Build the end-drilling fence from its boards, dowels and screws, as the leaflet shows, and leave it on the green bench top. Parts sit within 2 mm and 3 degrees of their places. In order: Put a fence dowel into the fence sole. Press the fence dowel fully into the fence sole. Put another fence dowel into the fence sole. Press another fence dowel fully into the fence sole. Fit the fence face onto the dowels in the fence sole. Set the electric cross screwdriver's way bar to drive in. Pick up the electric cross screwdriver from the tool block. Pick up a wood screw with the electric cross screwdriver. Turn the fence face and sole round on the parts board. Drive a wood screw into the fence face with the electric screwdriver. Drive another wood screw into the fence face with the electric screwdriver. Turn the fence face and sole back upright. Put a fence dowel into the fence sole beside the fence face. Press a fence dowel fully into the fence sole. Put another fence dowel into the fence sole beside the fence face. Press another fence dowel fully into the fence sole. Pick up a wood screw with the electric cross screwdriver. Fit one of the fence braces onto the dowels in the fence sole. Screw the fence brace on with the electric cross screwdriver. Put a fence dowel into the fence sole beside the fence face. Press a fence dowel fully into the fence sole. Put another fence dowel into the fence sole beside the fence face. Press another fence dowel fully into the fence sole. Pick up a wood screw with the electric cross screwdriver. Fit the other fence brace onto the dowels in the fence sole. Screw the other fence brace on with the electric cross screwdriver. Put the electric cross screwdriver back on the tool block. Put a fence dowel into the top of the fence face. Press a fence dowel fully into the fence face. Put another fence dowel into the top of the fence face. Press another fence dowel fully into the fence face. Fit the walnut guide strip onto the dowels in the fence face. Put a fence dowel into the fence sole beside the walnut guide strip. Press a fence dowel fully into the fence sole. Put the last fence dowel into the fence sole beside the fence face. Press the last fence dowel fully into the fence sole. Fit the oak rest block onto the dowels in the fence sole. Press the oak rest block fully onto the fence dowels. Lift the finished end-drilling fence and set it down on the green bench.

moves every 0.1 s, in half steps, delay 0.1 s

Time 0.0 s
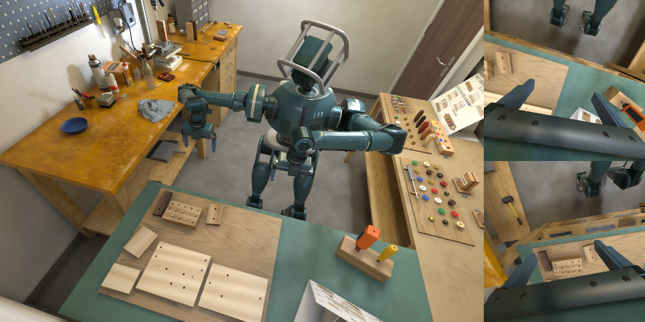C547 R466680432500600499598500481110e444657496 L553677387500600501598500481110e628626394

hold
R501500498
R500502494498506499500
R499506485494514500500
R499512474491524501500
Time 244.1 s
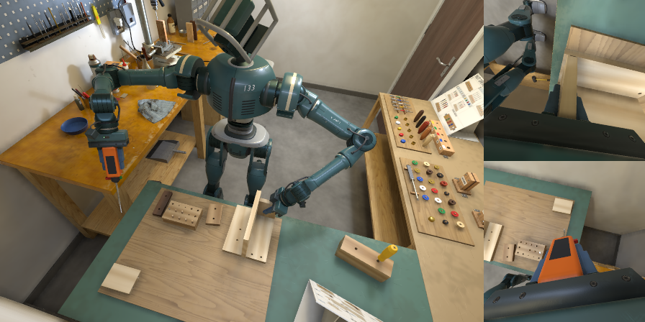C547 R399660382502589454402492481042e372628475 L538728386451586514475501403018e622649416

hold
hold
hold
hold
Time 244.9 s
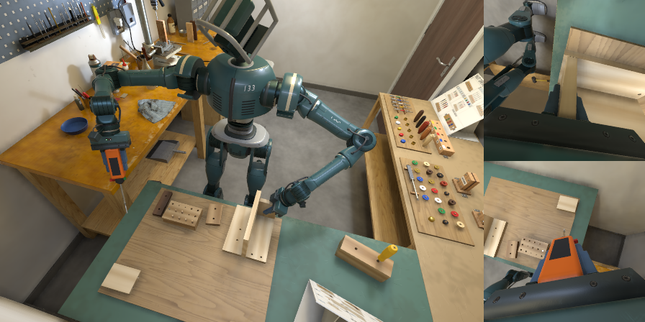C547 R403662382508590456403496474042e372629474 L538728386451586513475501403018e622649416

R601562517515456465500
R606566519513458460500
R607566521510462457500
R604562525507466453500
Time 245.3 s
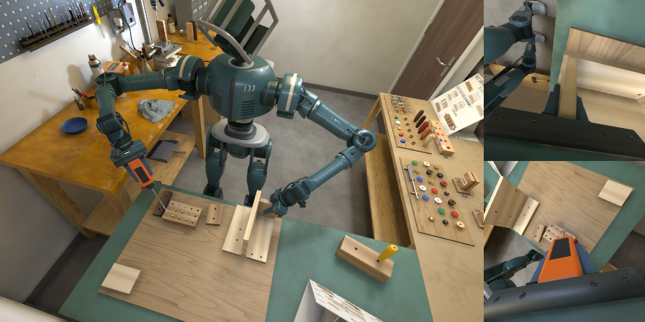C547 R424675385541587474419522446042e373635468 L538728386451586513475501403018e622649416

R603562528506472451500
R602562530505478446500
R600562529502486445500
R596564530502494443500e522574500
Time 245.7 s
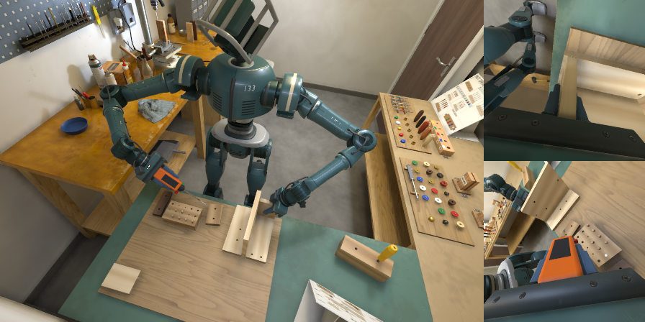C547 R447689390574566490446550433042e376647464 L538728386452586513475501403018e622649416

R591566530502502443500
R586570528500510442500
R579572528502518445500
R569570526503522452500
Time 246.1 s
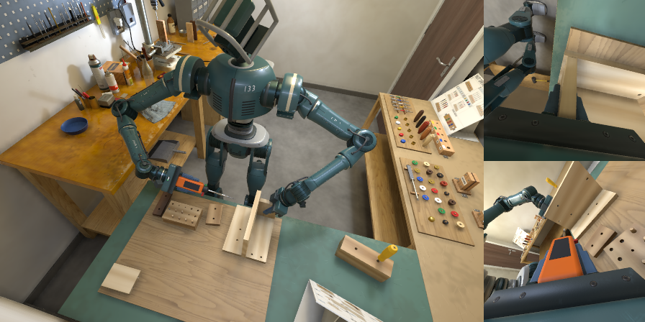C547 R467703396595529490472568432042e382665466 L538728386452586513475501403018e622649416

R550558519503522465500
R532540512503516475500
R515520506501508487500
hold
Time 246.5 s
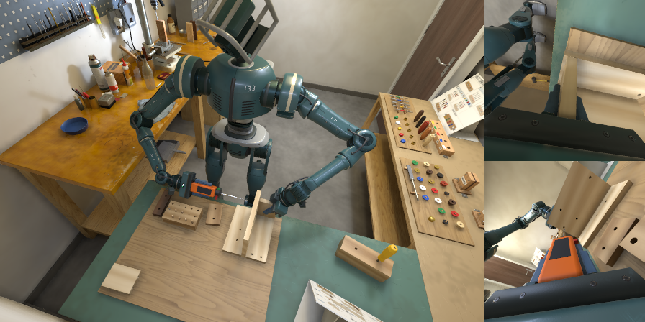C547 R478716400597502475483576437042e392682474 L538728386452586513475501403018e622649416

R501500498500500500500
hold
hold
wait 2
R505500498
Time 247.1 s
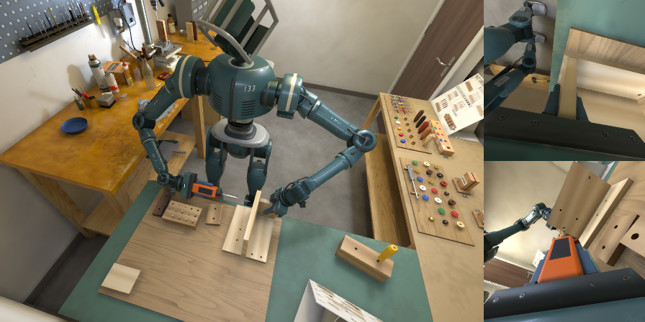C547 R478716400597500474483576437042e393684474 L538728386452587513475501403018e622649416

R510500497
R517498496501500498500
R521498495
R521498495
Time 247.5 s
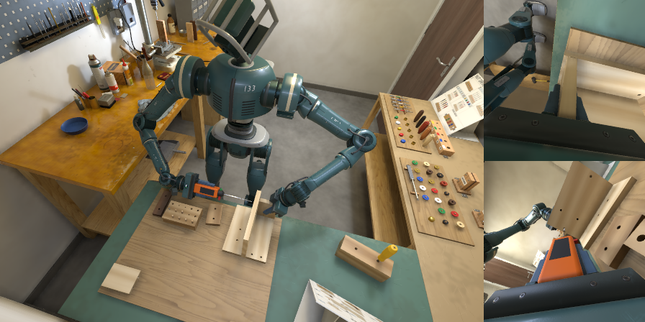C547 R481716400597499474484576437042e394684474 L538728386452587513475501403018e622649416

R517498496
R517500494 L499514502
R517500494 L497516501
R520500493 L497520501
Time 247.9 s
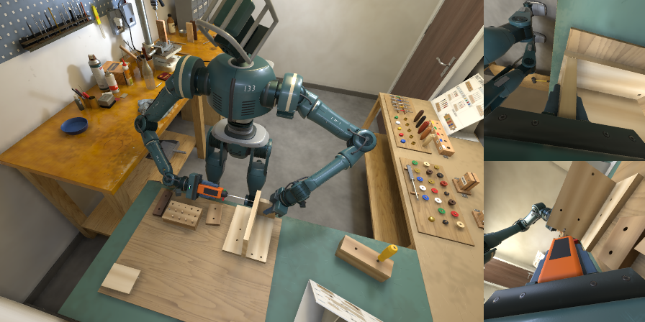C547 R485716399597499474484576437042e396686472 L538728386452587513475501403018e622649416

R519500494 L497524501
R515500495 L497528503
R510500495 L497530503
hold
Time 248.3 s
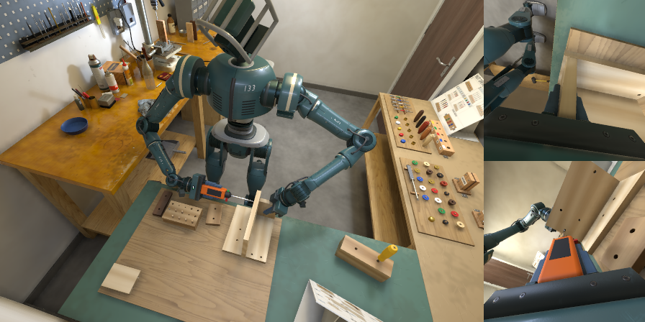C547 R488716398597500474484576437042e398687471 L538728386452587513475501403018e622649416

R504500495
L495530502
hold
R505498498
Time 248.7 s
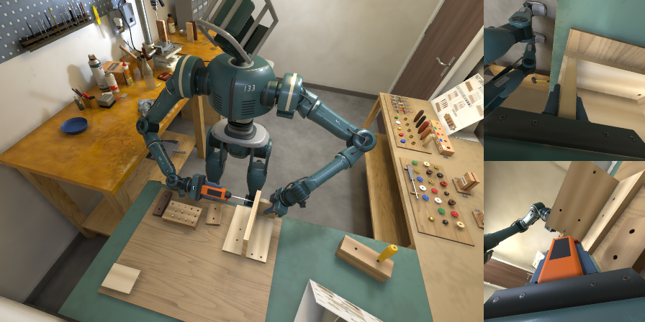C547 R488716398597499474484576437042e398687470 L538728386452587513475501403018e622649416

R510498495
R515500493
R522498493 L495530502
R526496493
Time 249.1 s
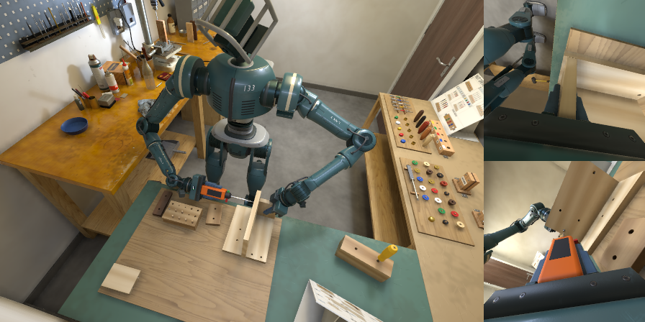C547 R488717398597500474483576437042e398687470 L538728386452587513475501403018e622649416

R533496493
R535496492
R537494493
R539494493
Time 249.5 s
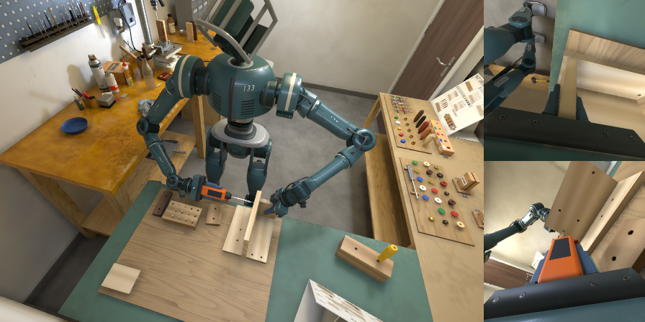C547 R489717397597500474483576437042e399688470 L539728386452587513475501403018e622649416

hold
R537496493
R539496493
hold
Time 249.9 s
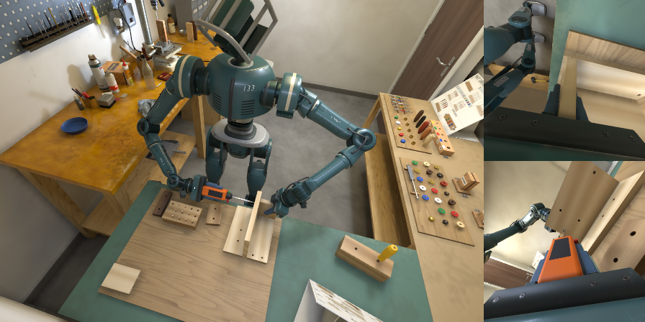C547 R489717397597499474484576437042e399688470 L539728386452587513475500403018e623649416

R539496493
R539496493
hold
R539496493
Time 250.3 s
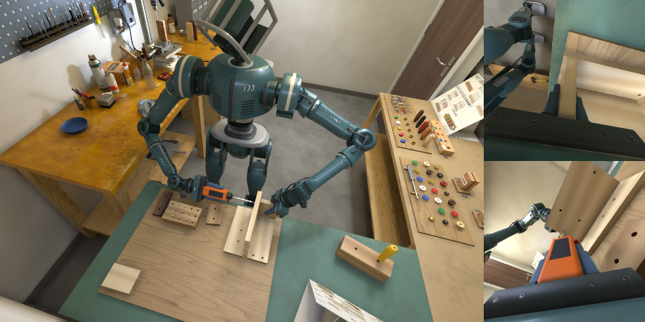C547 R490717397597499474484576437042e399688469 L539728386451586513476501403018e623649416

R539496493
R539496493
R539496493
hold
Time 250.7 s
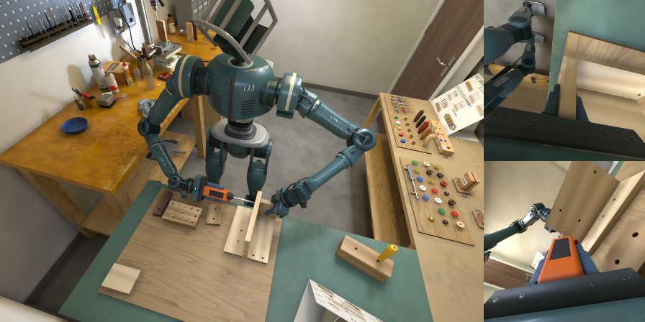C547 R491716397597499474484576437042e400688469 L539728385451586513476500403018e623649416

R539496493
R539496493
R539496493
R539496493
